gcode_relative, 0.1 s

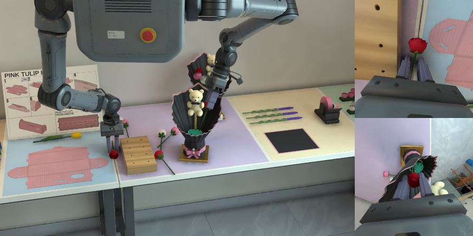R 335 -268 221, -26 31 -91, -96 -21 20, 29. L 296 133 17, -11 -2 -99, -18 98 0, 22. Base. Camera -1530 -168 1227, 87 1 -50, 2 -100 1

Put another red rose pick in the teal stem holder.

T1 G91 G1 X0.0 Y0.0 Z0.0 A0.0 B0.0 C0.0 S25.7
T2 G91 G1 X0.0 Y0.0 Z0.0 A0.0 B0.0 C0.0 S0.4
